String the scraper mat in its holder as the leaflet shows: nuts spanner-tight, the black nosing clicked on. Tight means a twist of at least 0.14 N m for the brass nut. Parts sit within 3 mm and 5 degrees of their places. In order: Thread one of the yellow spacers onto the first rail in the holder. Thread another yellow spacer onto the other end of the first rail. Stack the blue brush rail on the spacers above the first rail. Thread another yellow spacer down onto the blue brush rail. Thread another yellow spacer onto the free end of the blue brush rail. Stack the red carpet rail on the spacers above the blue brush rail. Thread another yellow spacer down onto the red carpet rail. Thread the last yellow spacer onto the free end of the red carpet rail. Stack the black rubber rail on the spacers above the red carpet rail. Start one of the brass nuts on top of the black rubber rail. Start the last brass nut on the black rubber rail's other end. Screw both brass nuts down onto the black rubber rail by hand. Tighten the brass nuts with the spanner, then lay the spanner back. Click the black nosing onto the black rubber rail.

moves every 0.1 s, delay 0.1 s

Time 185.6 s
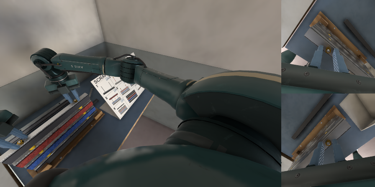C545 R418598332500600499577500564023e492552331 L391599282501600500499500600026e379549207

R500500500501444500500
R500500500501444500500
R500500500500444500500
R500500500500444500500
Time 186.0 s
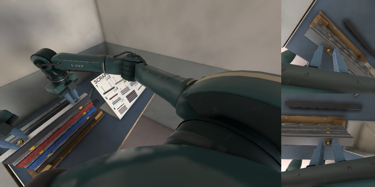C545 R418598332500600500514500599023e493550331 L391599282501600500499500600026e379549207

R500500500500444500500
R500500500500444500500
R500500500500444500500
R500500500500444500500
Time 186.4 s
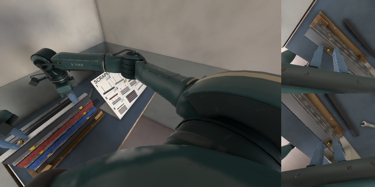C545 R418598332500600500436500577023e493548332 L391599282501600500499500600026e378549207

R500499500500444500500
R500500500500444500500
R500500500500444500500e501501500
R500500500500445500500
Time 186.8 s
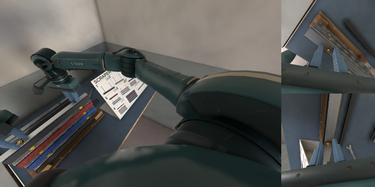C545 R418598332500600500400500493023e493547332 L391599282501600500499500600026e378549207

R500500500500454500500
R500500500500465500500
R500500500500476500500
R500500500500484500500
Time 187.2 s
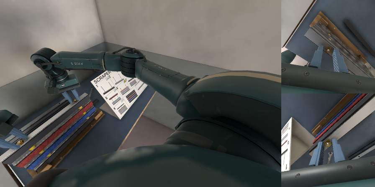C545 R418598332500600500419500442023e493546332 L391599282501600500499500600026e378549207

R500500500500492500500
hold
hold
R500500500500500500489
hold
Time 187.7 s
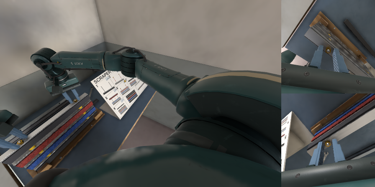C545 R418598332500600500423500436023e493546332 L391599282501600500499500600026e378549207

hold
hold
R499500500500500500497
hold
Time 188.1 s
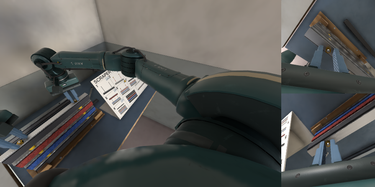C545 R418598332500600500423500436013e493546332 L391599282501600500499500600026e378549207

hold
R500500499500500500496
R500500499500500500508
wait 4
R499500500500516500500
R499500500500534500500
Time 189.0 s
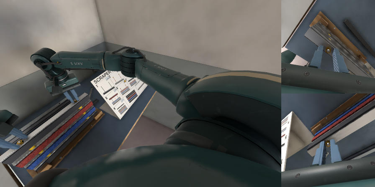C545 R418598332500600500423500436013e493546332 L391599282501600500499500600026e378549207

R500500499500547500500
R500500500500487500500
R500500501500466500506
hold
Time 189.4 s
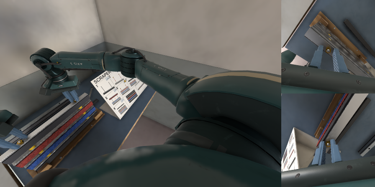C545 R418598332501600500413500452013e493546332 L391599282501600500499500600026e378549207

hold
hold
R500500500500517500500
R500500500500535500500
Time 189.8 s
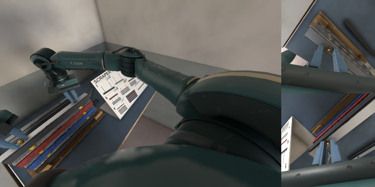C545 R418598332501600500414500449013e493546332 L391599282501600500499500600026e378549207

R499500500500546500500
R500500500500549500500
R500500500500540500500
R500500500500526500500
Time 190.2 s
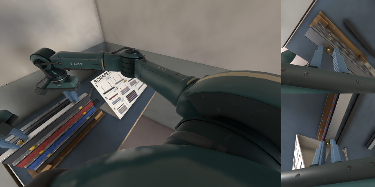C545 R418598332501600500401501513014e493546332 L391599282501600500499500600026e379549207

R500500500500519500500
R500500500500518500500
R500500500500517500500
R500500500500520500500
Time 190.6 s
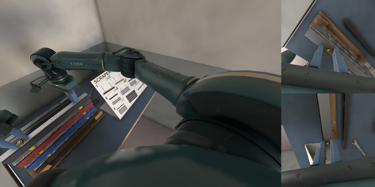C545 R418598332501600500409501542013e493547332 L391599282501600500499500600026e378549207

R500500500500533500500
R500501500500547500500
R500501500500554500500e500506499
R500500500500555500500
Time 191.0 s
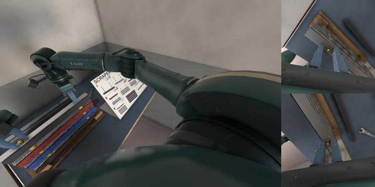C545 R418598332500600500445501583014e493548332 L391599282501600500499500600026e378549207

R500500500500554500500
R500500500500554500500
R500500500500555500500
R500500500500555500500
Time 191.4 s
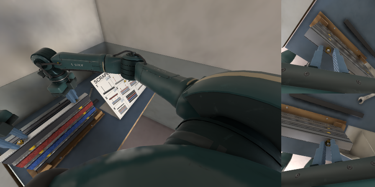C545 R418598332500600500522500598014e493550332 L391599282501600500499500600026e378549207

R500500500500555499500
R500500499500555499500e499506497
R500500499500555500500
R500500499500555500500
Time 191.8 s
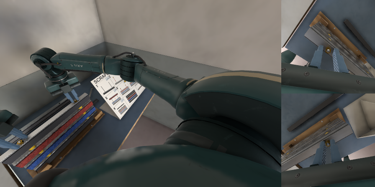C545 R418598332501600500586499550013e492552331 L391599282501600500499500600026e379549207

R500500500500555500500
R500500500500555500500
R500500501501555500500
R500501500500554500500
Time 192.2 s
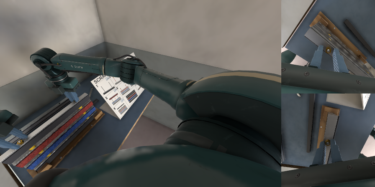C545 R418598332500600500598499481013e492553330 L391599282501600500499500600026e379549207

R500500500500554500500
R500500500500553500500e498509496
R500500500500545500500
R500500500500535500500
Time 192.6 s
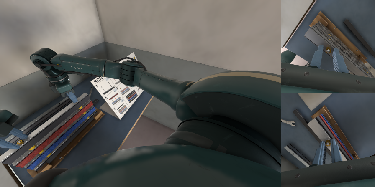C545 R418598332500600500547500412014e491556329 L391599282501600500499500600026e378549207

R500500500500524500500
R500500500500516500510
R500500500500508500509
hold
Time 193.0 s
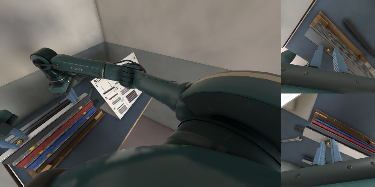C545 R418598332501600500516500401021e491557328 L391599282501600500499500600026e378549207

hold
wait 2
R500500500500500500504
hold
hold
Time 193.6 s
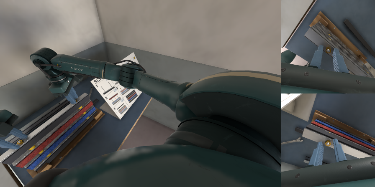C545 R418598332501600500516500401026e491557328 L391599282501600500499500600026e378549207

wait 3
R500492500 L500494500
R500482502500498500506 L500487500
R501473512501491498500 L500481500
R502469524501483495500 L500479500
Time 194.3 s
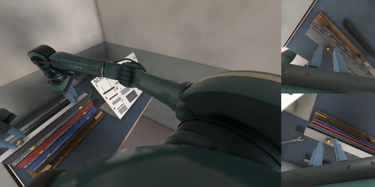C545 R418594332500600500517500401027e491555329 L391596282501600500499500600026e378548207

R503468534502476493500 L500484500
R505469540504471492500 L500493500
R507471542505469492500
R509473542506469492500
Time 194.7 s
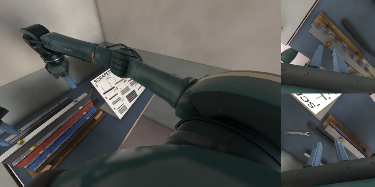C545 R419579348510599506553500415032e484537325 L391590282501600500499500600026e378545208

R513476542507469493500
R517478542508468494500
R524482541508468495500
R530486538508469496500
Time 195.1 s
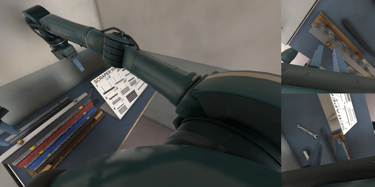C545 R424570364514597520582500443032e485531326 L391590282501600500499500600026e378545208

R538492532508472497500
R544498526508474498500
R549503519507478499500
R550505513506482499500
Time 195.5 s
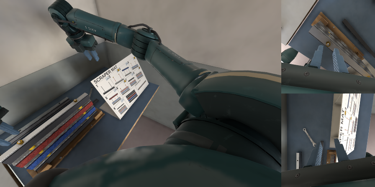C545 R440566379506593536599500483032e507533341 L391590282501600500499500600026e378545208

R551506509504485500500
R551507506503487500500
R552507504503488500500
R552506502503489500500
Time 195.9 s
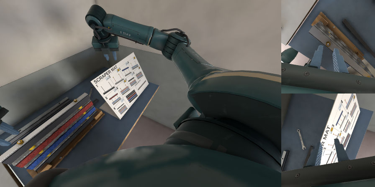C545 R465569384496590544600500510032e543539348 L391590282501600500499500600026e378545208

R552503502502491500500
R552500502502492500500
R552496503502492500500
R551491503502492501500
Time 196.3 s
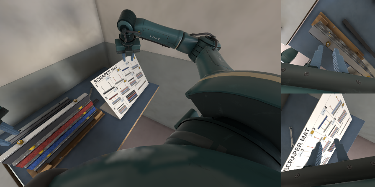C545 R488570385489588546597500524032e568540343 L391590282501600500499500600026e378545208

R550485504502492501500
R548481505502492500500
R544477506502492500500
R539476507502493501500
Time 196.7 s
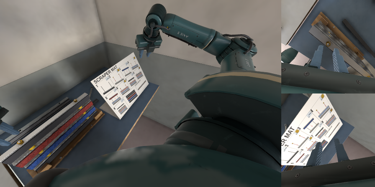C545 R507564386483587547594500534032e583538335 L391590282501600500499500600026e378545208

R529480506502495501500
R519486504
R509493502500499500500 L500500500
hold
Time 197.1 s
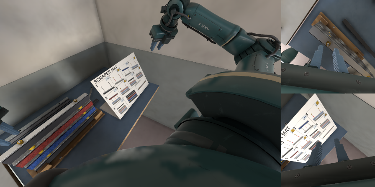C545 R520555389478585548591500541032e593537328 L391590282501600500499500600026e378545208

hold
R499500500
hold
B499499503
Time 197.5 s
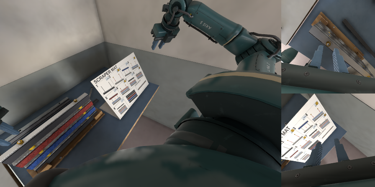C545 R520555389478585547591500542032e593537328 L391590282501600500499500600026e378545208

B498496507
B497493513
B496490518
B495487523
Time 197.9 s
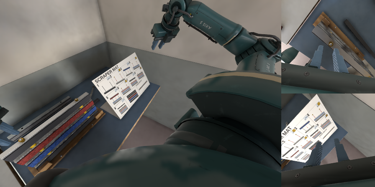C545 R520555389478585547591500542032e593537328 L391590282501600500499500600026e378545208

B493485528
B492482533
B491479538
B490477542
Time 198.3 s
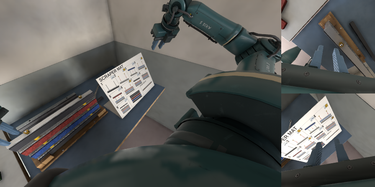C545 R520555389478585548591500542032e593537328 L391590282501600500499500600026e378545208

B489475546
B489472550
B488470554
B487468558
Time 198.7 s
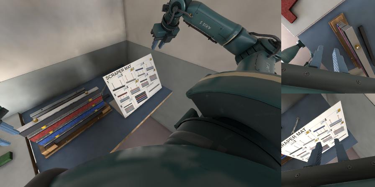C545 R520555389478585548591500542032e593537326 L391590282501600500499500600026e376545210

B487467561
B487465564
B486463566
B485462568
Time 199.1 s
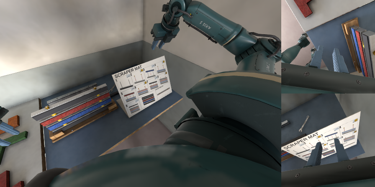C545 R520555389478585547591500542032e593537328 L391590282501600500499500600026e378545208

B484461570
B484461572
R500500500 B485460573
B485459574
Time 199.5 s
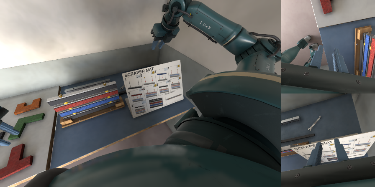C545 R520555389478585547591500542032e593537328 L391590282501600500499500600026e378545208

B484459574
B484459574
B484459574
B485460573
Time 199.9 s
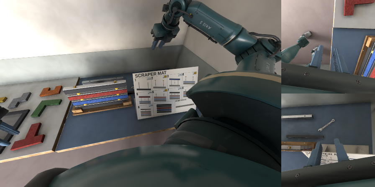C545 R520555389478585547591500542032e593537325 L391590282501600500499500600026e375545211

B485461571
B485461570
B485462568
B485463566
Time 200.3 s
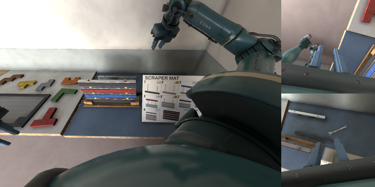C545 R520555389478585547591500542032e593537328 L391590282501600500499500600026e378545208

B486465564
B487467561
B488469557
B488471553
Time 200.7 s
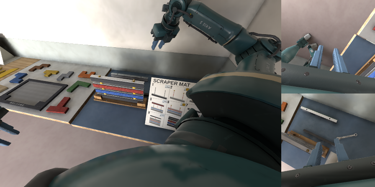C545 R520555389478585547591500542032e593537328 L391590282501600500499500600026e378545208

B489473550
B489475546
B490477542
B491479537
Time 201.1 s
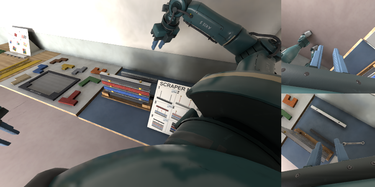C545 R520555389478585547591500542032e593537328 L391590282501600500499500600026e378545208

B493482532
B494485527
B495488523
B496491518
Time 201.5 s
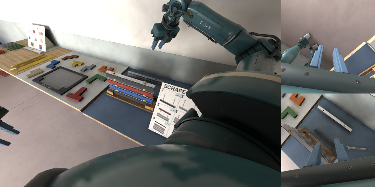C545 R520555389478585547591500542032e593537327 L391590282501600500499500600026e377545209

B497494512
B498496507
hold
hold
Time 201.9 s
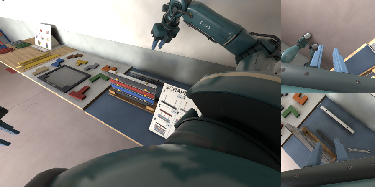C545 R520555389478585547591500542032e593537328 L391590282501600500499500600026e378545208

hold
R500505501499497499500
R501510501498494499500
R502518502496490498500
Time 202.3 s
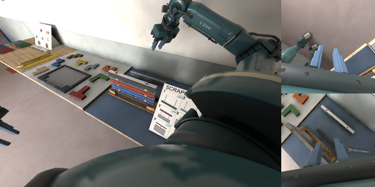C545 R520557389477586545589500546032e593537327 L391590282501600500499500600026e378545208

R502523503495487497500
R504528503494485497500
R506530503494484496500
R508532503495484495500
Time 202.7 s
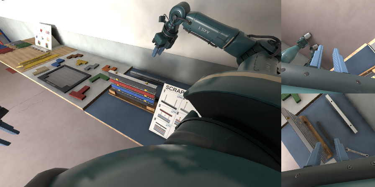C545 R522567390473590534579501561032e594537327 L391590282501600500499500600026e378545208

R510533503495484495500
R513535503495484495500
R516537503496483495500
R519539502496483494500
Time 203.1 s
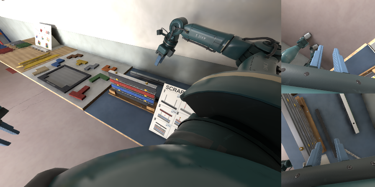C545 R528584392473595519559501581032e594538327 L391590282501600500499500600026e378545208

R521539502497484494500
R522539501497484494500
R523539500497484493500
R524538499498483493500
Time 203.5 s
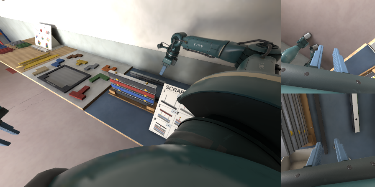C545 R536599392478597509541501591032e593539327 L391590282501600500499500600026e378545208

R525538498498483493500
R525537497499484493500
R524536497499484493500
R524536496499484493500
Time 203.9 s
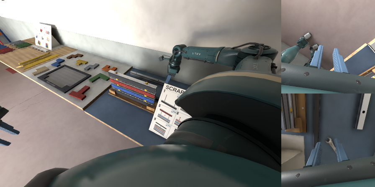C545 R548617391488599501514500599032e592542328 L391590282501600500499500600026e378545208

R523536496500484493500
R522538495500485493500
R519538496501487494500
R512531497501492496500
